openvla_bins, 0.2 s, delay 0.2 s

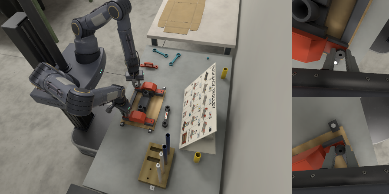R -130 102 1239, 10 59 80, -80 -43 41, 22. L -61 -78 1363, 10 59 80, -100 5 8, 22. Base. Camera 1095, -10 -59 -80

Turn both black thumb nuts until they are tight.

128 129 128 135 170 184 3 128 128 128 136 175 193 2 128 128 128
